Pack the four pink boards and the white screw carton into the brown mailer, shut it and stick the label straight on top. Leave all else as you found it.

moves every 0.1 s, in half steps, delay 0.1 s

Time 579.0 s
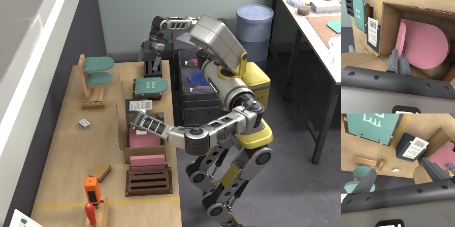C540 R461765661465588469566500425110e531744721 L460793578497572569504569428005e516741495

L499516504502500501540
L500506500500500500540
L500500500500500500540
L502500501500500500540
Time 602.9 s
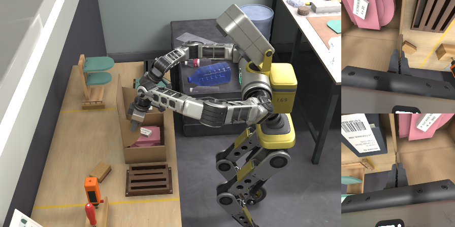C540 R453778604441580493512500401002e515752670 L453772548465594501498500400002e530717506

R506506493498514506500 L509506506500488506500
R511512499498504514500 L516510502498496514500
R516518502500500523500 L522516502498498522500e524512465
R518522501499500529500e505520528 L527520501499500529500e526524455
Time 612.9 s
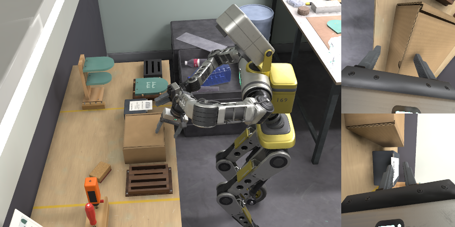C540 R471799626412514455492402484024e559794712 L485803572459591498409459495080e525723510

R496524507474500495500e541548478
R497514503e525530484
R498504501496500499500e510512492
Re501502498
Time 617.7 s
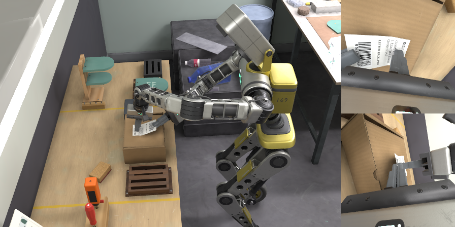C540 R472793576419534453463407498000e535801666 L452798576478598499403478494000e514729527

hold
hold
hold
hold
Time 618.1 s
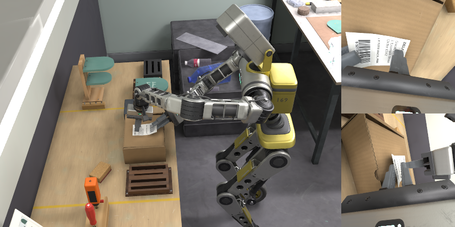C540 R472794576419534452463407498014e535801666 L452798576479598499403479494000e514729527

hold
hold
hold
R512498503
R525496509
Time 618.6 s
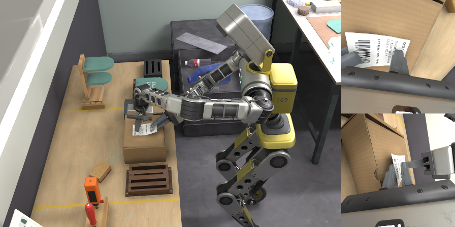C540 R472794576419534453463407498014e535801667 L452798576479598499403479494000e514729527

R531488525
R524480542e507498537
R510470565e501488556
R497464580e502480571 L502506501
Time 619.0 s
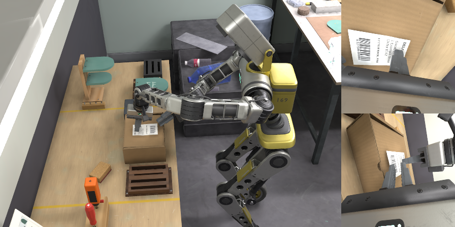C540 R478790583419534452462407498014e537801675 L452798576479598499403479494000e514729527

R491460589e505474576 L502494501
R490462584e508472572 L506480500
R493470564e510476556 L531476502
R495480542e507482537 L555486502
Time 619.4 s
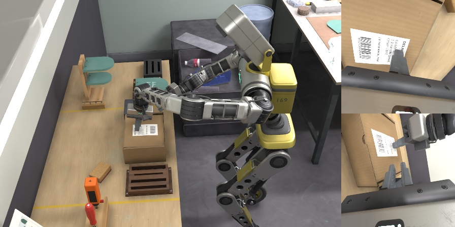C540 R476782601419534453462407498014e538796690 L453796576479598499402479494000e515727525

R499490520e504490518 L547502502
L525514500
L508524500
L502526499
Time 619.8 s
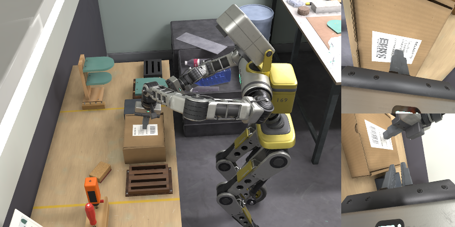C540 R475780605419534452462407498014e539794692 L461797576479598499402479494000e517726522

L500516500
hold
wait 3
L498506499
L498492499e501492504
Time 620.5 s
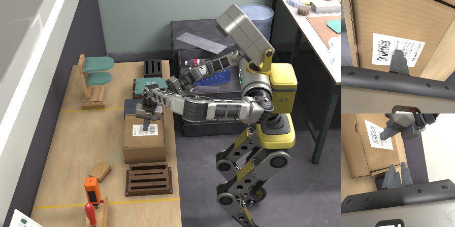C540 R476780605419534453462407498014e539795692 L462799576479598499402479494000e517726522

L504480499e506484502
L531476502e513478489
R500498500 L555486502
L547502502
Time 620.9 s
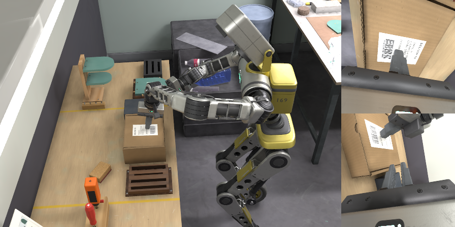C540 R475780605419534453462407498014e539795692 L466795577479598499402479494000e518724521

L526514503
L508522500
L502526499
L500518500
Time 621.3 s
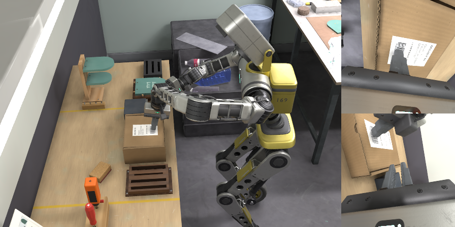C540 R475780605419534453462407498014e539795692 L471799577479598499402479494000e519724519

hold
hold
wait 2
R500500516500500500540 L501488498
R501498533500500500540 L506468491501500498540
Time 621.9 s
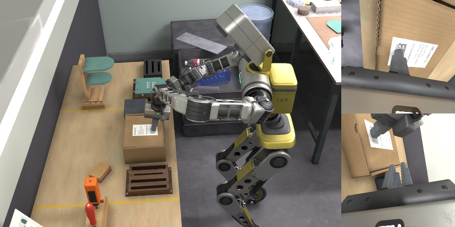C540 R476780605419534452462407498014e539794693 L471799577479598499402479494000e519723519

R505494549500500500540 L521450466500500500540e530474465
R508494556500500500540 L537446439500500500540e547472440
R507494560500500500540 L546452421500500500540
R505494559500500500518 L552462415500500500540
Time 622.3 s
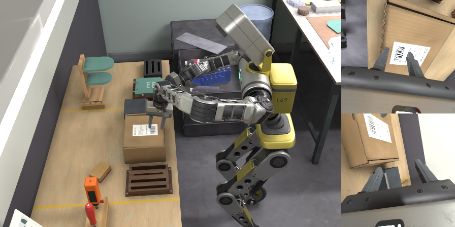C540 R476779614419534453462407498092e544792701 L475790570479598499402479494043e525719512

R503496551e531478548 L553466411500500500538
R502496540e525478538 L552468415
R503496521 L541474432
L526482455
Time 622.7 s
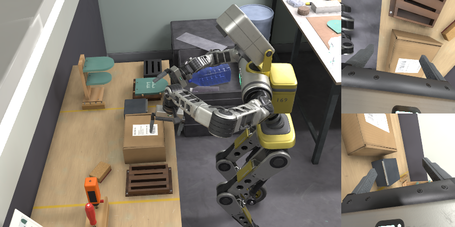C540 R477778625419534453462407498110e551788711 L487782552478598499403478494110e541721494

L513492476
hold
hold
hold
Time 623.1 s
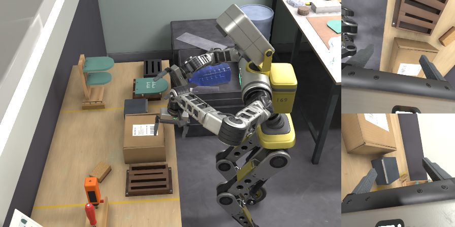C540 R477778626419534453462407498110e551787712 L490780545479598499402479494110e546723489

hold
hold
hold
hold
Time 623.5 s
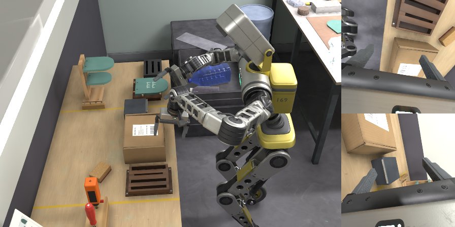C540 R477778626419534453462407498110e551787712 L490780545479598499402479494110e546723489

hold
hold
hold
hold
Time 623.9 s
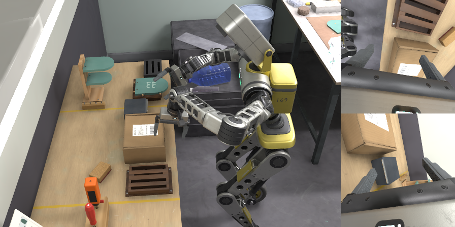C540 R477778626419534453462407498110e551787712 L490780545479598499402479494110e546723489

done
